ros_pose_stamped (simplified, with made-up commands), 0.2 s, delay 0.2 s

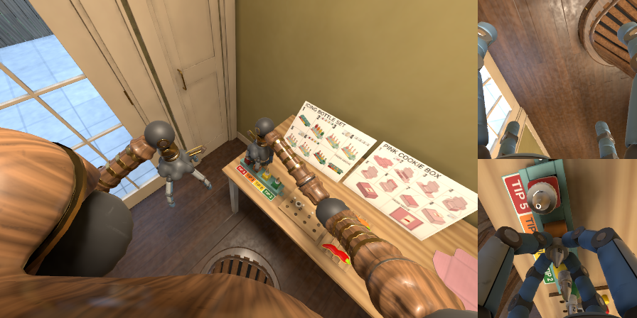R 643 71 106, 0 0 -100, 5 -100 0, 27, tips 0 -22 179, 22 0 178, 1 25 179, -26 0 179. L 365 340 268, -1 0 -100, 0 -100 0, 195, tips 0 110 179, 110 0 179, 0 -110 179, -110 0 179. Base. Camera 104 24 934, 53 16 -83, 29 -96 0
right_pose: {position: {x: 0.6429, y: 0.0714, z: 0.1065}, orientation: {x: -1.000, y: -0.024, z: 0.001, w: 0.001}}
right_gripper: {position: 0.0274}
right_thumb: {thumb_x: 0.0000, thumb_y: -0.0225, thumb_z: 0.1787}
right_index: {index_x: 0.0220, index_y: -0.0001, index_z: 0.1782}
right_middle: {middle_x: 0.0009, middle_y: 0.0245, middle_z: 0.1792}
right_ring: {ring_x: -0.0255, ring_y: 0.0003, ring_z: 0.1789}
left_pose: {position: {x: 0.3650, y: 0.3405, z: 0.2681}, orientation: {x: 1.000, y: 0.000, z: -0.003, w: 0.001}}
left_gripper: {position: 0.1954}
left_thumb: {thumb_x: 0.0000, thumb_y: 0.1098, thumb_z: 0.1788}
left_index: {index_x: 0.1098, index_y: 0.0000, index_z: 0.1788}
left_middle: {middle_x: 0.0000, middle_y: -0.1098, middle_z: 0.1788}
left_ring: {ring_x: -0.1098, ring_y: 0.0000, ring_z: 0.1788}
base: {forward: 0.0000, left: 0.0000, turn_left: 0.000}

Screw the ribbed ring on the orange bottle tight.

right_pose: {position: {x: 0.6434, y: 0.0710, z: 0.1058}, orientation: {x: -1.000, y: -0.023, z: 0.001, w: -0.002}}
right_gripper: {position: 0.0314}
right_thumb: {thumb_x: 0.0000, thumb_y: -0.0254, thumb_z: 0.1789}
right_index: {index_x: 0.0247, index_y: -0.0003, index_z: 0.1785}
right_middle: {middle_x: 0.0010, middle_y: 0.0270, middle_z: 0.1794}
right_ring: {ring_x: -0.0283, ring_y: 0.0003, ring_z: 0.1794}
left_pose: {position: {x: 0.3651, y: 0.3403, z: 0.2681}, orientation: {x: 1.000, y: 0.000, z: -0.002, w: 0.001}}
base: {forward: -0.0002, left: 0.0000, turn_left: 0.000}
